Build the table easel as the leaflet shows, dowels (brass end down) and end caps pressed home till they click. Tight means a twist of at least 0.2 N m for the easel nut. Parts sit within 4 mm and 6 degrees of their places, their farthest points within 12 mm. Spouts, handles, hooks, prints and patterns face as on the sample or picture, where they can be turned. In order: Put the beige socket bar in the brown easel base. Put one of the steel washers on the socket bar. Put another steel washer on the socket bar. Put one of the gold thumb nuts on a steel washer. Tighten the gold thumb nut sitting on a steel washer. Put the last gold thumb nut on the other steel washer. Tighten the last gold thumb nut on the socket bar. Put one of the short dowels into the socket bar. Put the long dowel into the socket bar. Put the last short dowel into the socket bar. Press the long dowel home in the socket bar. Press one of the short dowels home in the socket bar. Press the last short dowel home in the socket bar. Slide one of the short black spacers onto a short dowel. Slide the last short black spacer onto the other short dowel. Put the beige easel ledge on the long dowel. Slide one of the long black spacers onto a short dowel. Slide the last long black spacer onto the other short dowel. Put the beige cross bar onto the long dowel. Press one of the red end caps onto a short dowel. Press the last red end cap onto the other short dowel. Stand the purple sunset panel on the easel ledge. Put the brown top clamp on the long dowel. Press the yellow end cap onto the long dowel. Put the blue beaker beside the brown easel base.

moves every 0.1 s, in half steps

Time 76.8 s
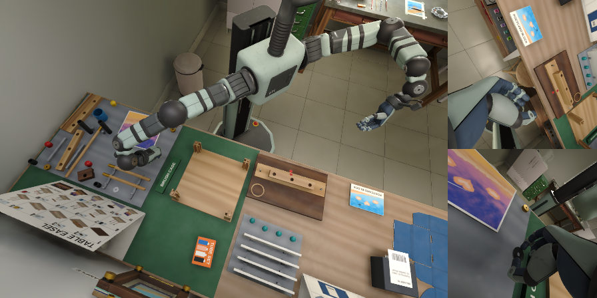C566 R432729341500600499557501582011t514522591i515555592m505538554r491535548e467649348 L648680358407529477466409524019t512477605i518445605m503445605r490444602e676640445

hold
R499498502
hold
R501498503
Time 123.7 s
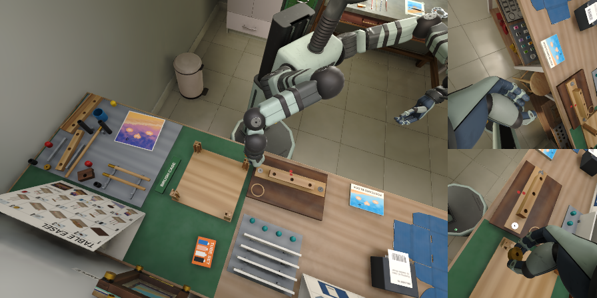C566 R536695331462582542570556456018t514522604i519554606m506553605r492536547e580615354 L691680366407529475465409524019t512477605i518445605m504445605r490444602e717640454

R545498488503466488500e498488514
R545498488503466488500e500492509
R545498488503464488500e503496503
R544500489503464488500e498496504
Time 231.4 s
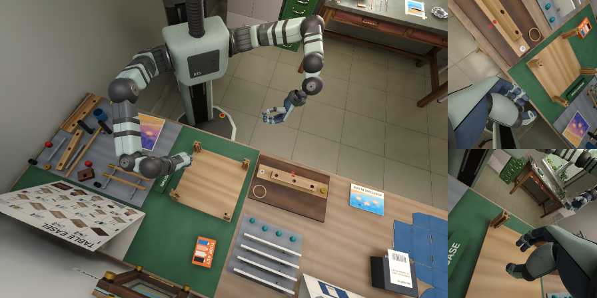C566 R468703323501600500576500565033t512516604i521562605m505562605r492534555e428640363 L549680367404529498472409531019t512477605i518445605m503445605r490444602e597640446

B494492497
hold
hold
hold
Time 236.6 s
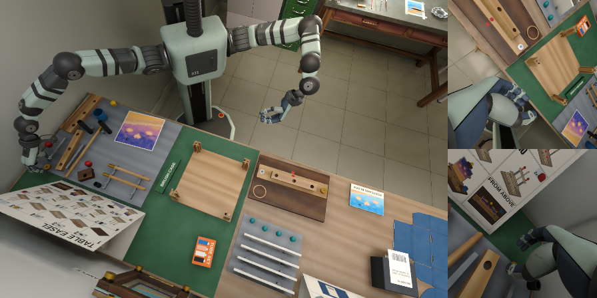C566 R319721330501600500460500408035t512516604i520564605m505564605r492534555e376641391 L548680367404529498472409531019t512477605i518445605m503445605r490444602e595640446

R440506505500534502500
R455502504500526502500
R469500504500516500500
R485498503500508500500
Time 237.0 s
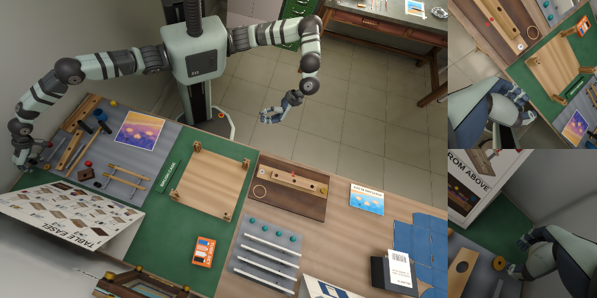C566 R309722330500600500442500418035t512516604i520564605m505564605r492534555e374647391 L548680367404529498472409531019t512477605i518445605m504445605r490444602e595640446

hold
hold
R504498503
hold
R502500502
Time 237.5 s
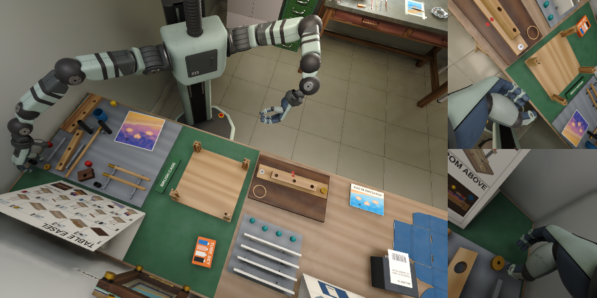C566 R309722330500600500442500419035t512516604i520564605m505564605r492534555e374647391 L548680367404529498472409531019t512477605i518445605m503445605r490444602e595640446

R503506505
R507518507
R511532508
R512542510500498500500
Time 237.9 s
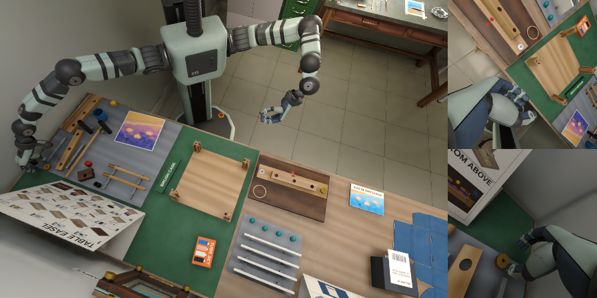C566 R309725331500600500442500419035t512516604i520564605m505564605r492534555e374648390 L548680367404529498472409531019t512477605i518445605m504445605r490444602e595640446

R509540508
R505532507
R504518503
R501510504
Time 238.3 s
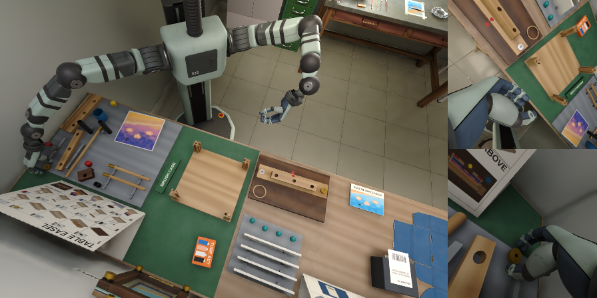C566 R311734332500600500443500418035t512516604i520564605m505564605r492534555e373651390 L548680367404529498472409531019t512477605i518445605m503445605r490444602e595640446

R502502502
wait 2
Rt500501500i500499500m500498500
Rt500504500i500496500m500495500
Rm500495500
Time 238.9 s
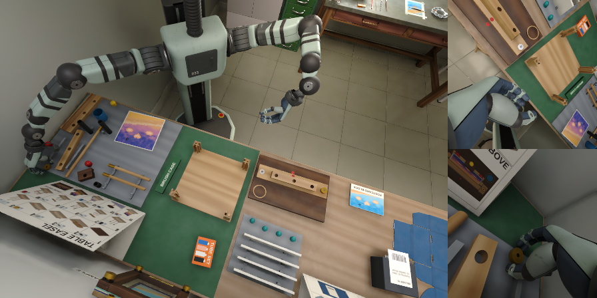C566 R311734332500600500443500418033t512517604i520563605m505562605r492534555e373652390 L548680367404529498472409531019t512477605i518445605m503445605r490444602e595640446

Rt500504500i500496500m500495500
Rt500504500i500496500m500495500
Ri500496500m500495500
Rt500503500i500496500m500495500
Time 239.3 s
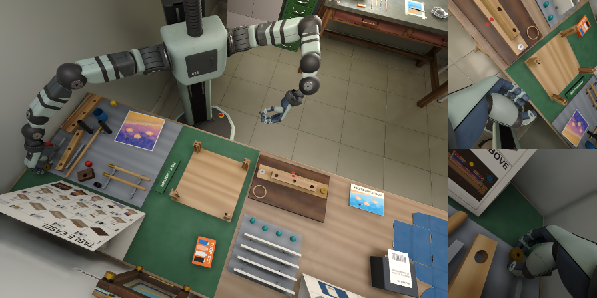C566 R311734332500600500443500418024t512520604i520558605m505556605r492534555e373652390 L548680367404529498472409531019t512477605i518445605m504445605r490444602e595640446

Rt500499500i500496500m500499500
Ri500496500
Ri500495500
Rt501507499i500499500m500496499
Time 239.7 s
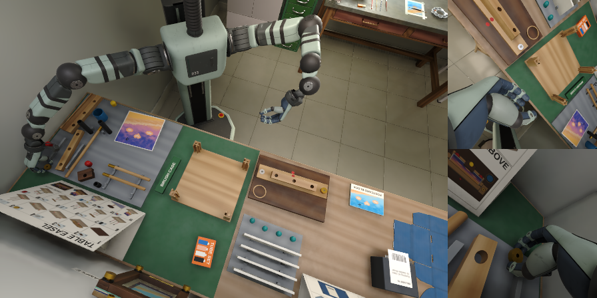C566 R311734332500600500443500418023t512519604i520554605m505555606r492534555e373652390 L548680367404529498472409531019t512477605i518445605m503445605r490444602e595640446

Rt501514497i499497499m500493498r500500498
Rt501511498i499499499m500495498
R502496502t501510498i499497499r500500498
R502492502t501510498i499495499m499494498r500500498
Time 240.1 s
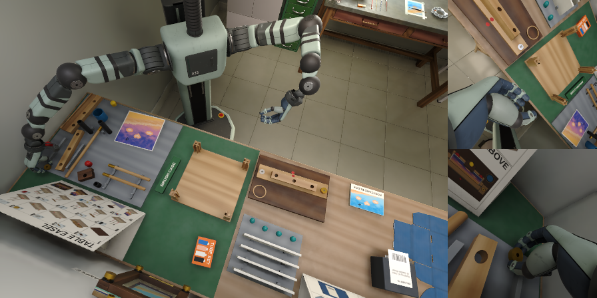C566 R311734332500600500443500418020t513522604i520555605m506553605r492534553e373652390 L548680367404529498472409531019t512477605i518445605m503445605r490444602e595640446

R500480502t501511497i500494498r500500498
R502470502t501513497i500493498m500493498r500500498
R502462502m500493497r500500498
R502460502r500500498
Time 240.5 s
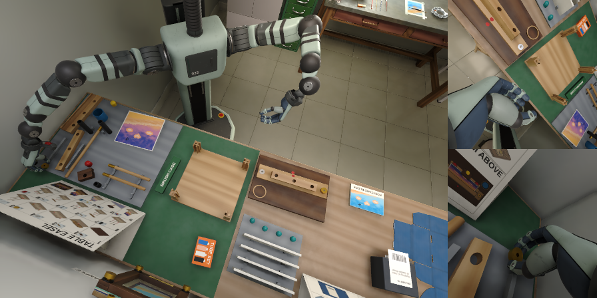C566 R311729332500600500443500418019t513522604i520554605m505553606r492534551e374648390 L548680367404529498472409531019t512477605i518445605m503445605r490444602e595640446

R502466502t501514496m500492497r500500498
R502476502r500500498
Rt501515496i498493498r500501498
hold
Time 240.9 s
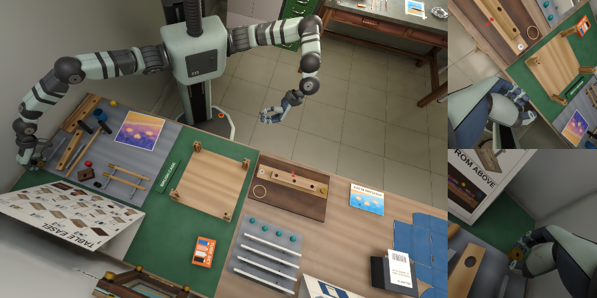C566 R311724332500600500443500418019t513522604i521554605m506553605r492534549e375646390 L548680367404529498472409531019t512477605i518445605m503445605r490444602e595640446

hold
Rt501516496i499492498r499501499
hold
R504496503
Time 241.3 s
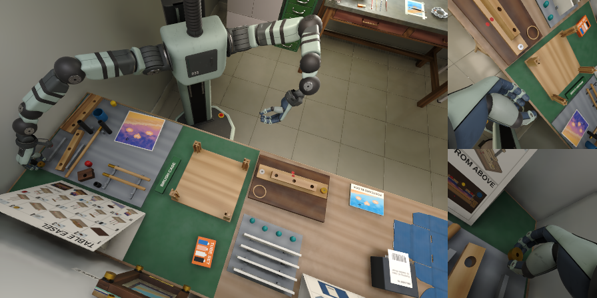C566 R311725332500600500443500418019t513522604i520554605m506553606r491536547e375646390 L548680367404529498472409531019t512477605i518445605m504445605r490444602e595640446

Rt501516495m499491496
Rt501517495
hold
Ri498491497
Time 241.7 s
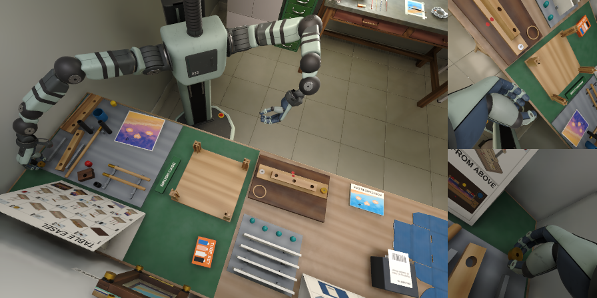C566 R311724332500600500443500418018t513522604i520554605m505553605r491536547e375645390 L548680367404529498472409531019t512477605i518445605m504445605r490444602e595640446

R500494502
R500486502
R502478502
R504464503
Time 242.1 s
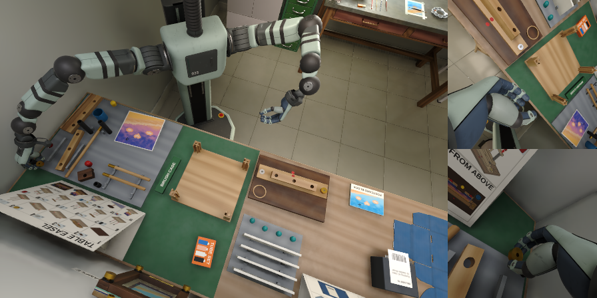C566 R311722331500600500443500418018t513522604i519554605m505553605r491536547e375644391 L548680367404529498472409531019t512477605i518445605m504445605r490444602e595640446

R502454502
R502458502
R502470502
R502484502
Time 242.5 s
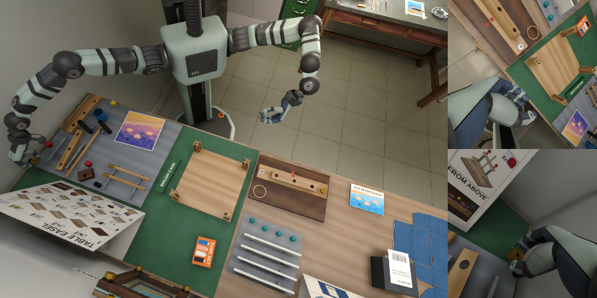C566 R311715332500600500443500418018t513522604i519554605m505553605r491536547e377640392 L548680367404529498472409531019t512477605i518445605m503445605r490444602e595640446

hold
hold
B500501500
B504505500
